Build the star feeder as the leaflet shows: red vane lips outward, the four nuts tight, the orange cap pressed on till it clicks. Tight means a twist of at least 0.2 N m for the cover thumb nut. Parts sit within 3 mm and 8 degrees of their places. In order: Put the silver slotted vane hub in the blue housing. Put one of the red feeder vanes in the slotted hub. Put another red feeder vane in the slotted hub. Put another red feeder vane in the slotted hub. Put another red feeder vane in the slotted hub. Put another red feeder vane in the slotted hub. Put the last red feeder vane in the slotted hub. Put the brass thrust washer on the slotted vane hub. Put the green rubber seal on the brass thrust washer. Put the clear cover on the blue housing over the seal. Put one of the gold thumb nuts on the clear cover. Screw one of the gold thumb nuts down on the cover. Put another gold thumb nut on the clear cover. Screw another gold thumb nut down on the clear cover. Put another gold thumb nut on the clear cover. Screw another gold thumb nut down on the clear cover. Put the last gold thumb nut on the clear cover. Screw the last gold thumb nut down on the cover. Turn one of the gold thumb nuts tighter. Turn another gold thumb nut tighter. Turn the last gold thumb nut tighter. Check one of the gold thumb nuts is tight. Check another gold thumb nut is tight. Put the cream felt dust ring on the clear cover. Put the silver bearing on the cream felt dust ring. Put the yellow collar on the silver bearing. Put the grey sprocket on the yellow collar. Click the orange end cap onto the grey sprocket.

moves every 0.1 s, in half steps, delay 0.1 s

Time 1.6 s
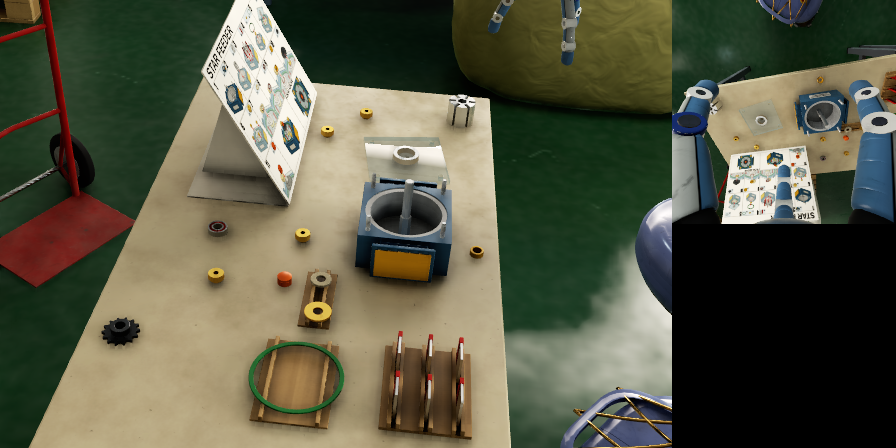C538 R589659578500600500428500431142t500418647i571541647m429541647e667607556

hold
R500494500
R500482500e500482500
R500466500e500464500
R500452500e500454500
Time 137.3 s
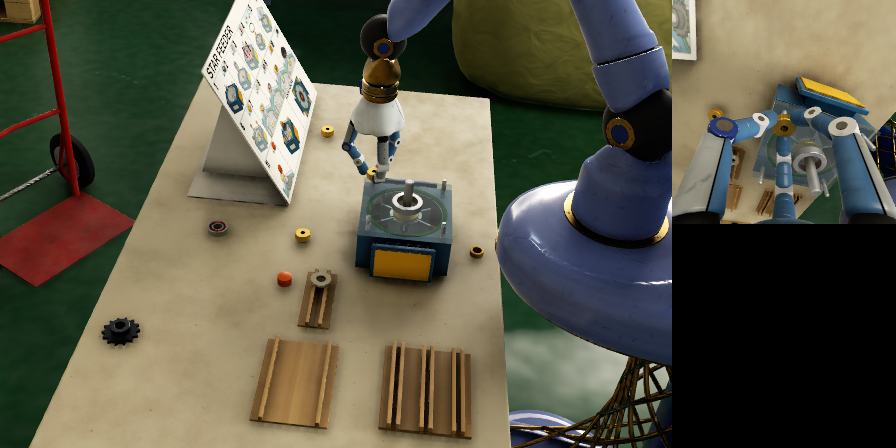C538 R525723570501600500595499469020t500483646i515508645m482510645e580601563

R498512499t501513494i484493492m515491492e496510510
R500498500t501515492i481491489m519489489e500500500
R500498500t501516492i480490488m519488489
Rt501516492
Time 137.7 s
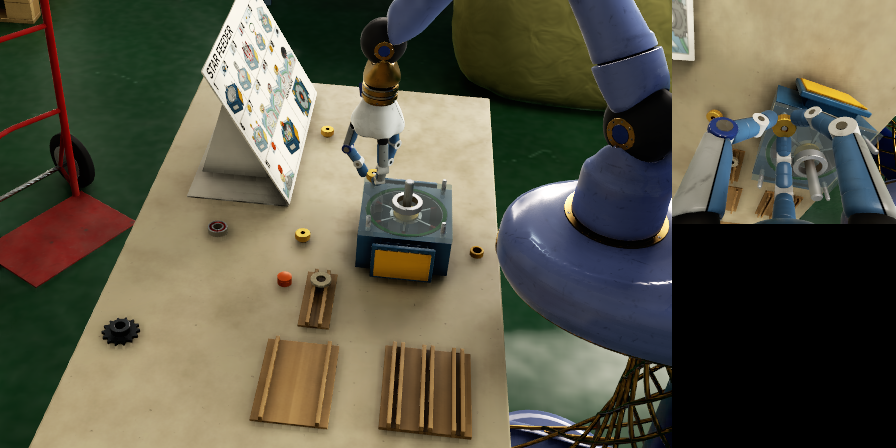C538 R525724570501600500595499470020t500483646i515508645m482510645e580602563

Rt501516492
hold
hold
R501500498500550500500t501517491i479489487m521487487e498500499
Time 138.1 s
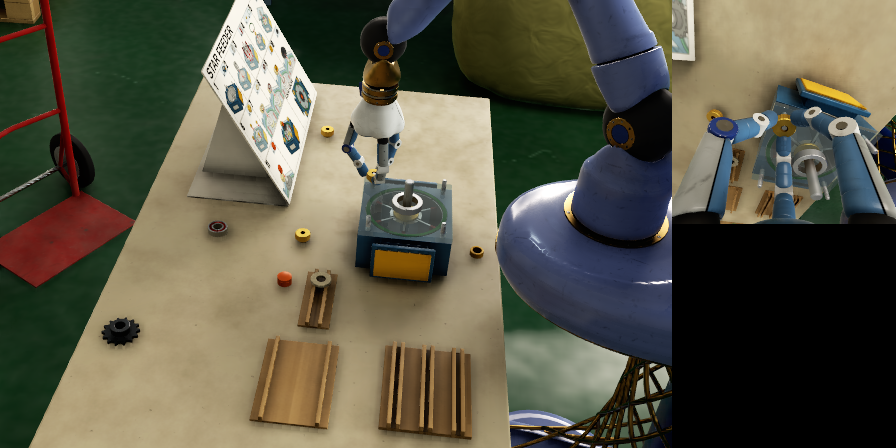C538 R525724570501600500595499470020t500484646i515508645m482510645e580602563

R501502498500600500500t501514493i482491490m518489490
R501502498500622500500t501512494i484493492m515490492
R503502497501622498500t501514493i482492490m517489490
R503502497501624498500t501516492i479491488m519487489
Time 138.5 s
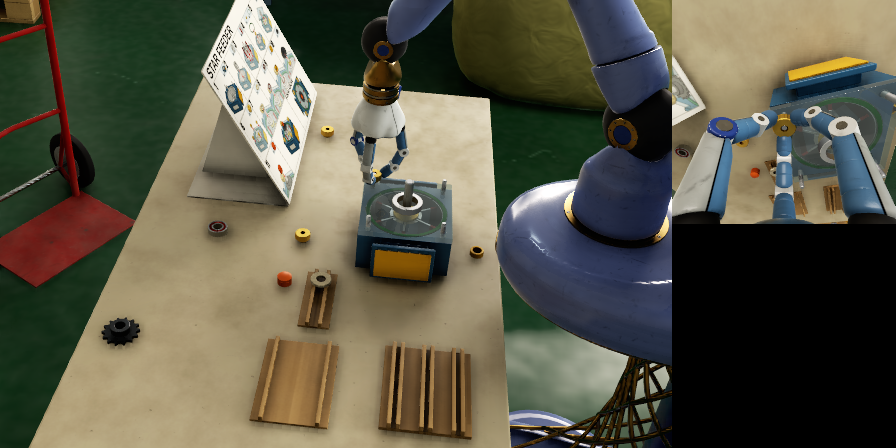C538 R525724570501600500555499417020t500483646i516507645m482510645e578601560

R503502497500624500500t501517491i478490487m520487488
R501502496500624500500t501517491
R501502496500624500500t501517491
R500502497500624500500
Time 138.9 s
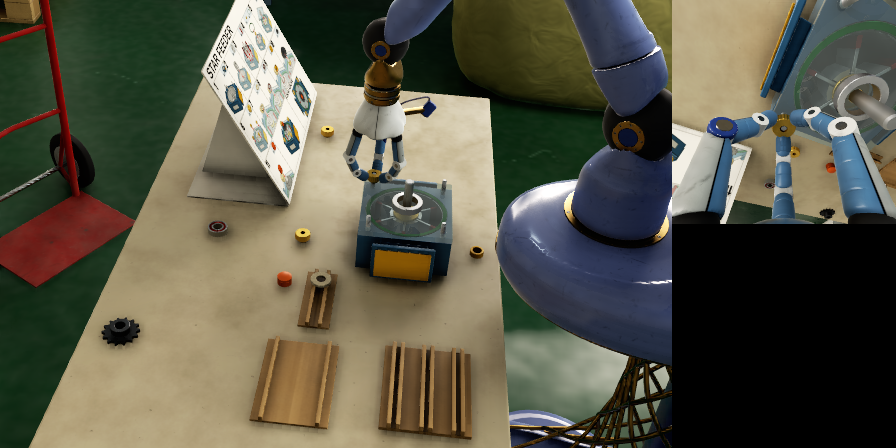C538 R526724570501600500470500405020t500483646i515507645m482509645e575599553

R500502497500624500500
R500502497500622497500
R498502496500622497500
R498502496500624500500
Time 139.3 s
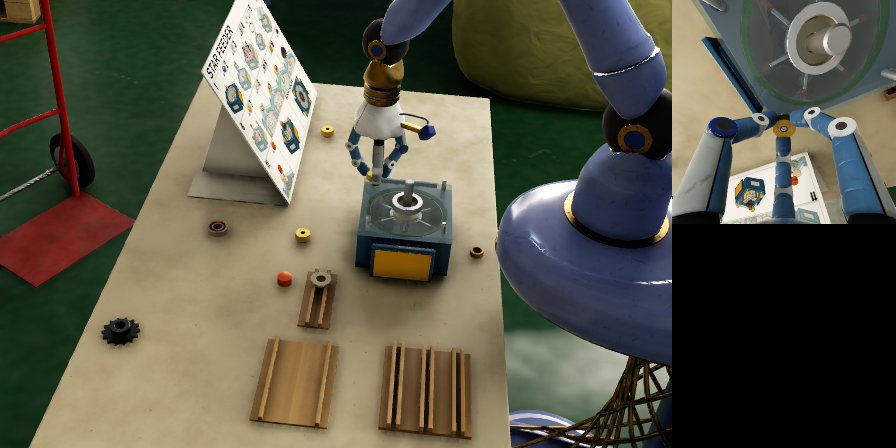C538 R526724570501600499407501464020t500483646i515508645m482510645e572599547

R498502496500624500500t501517491i480490488
R500502497500626500500
R500502497501624498500
R500502497501624498500t501517492
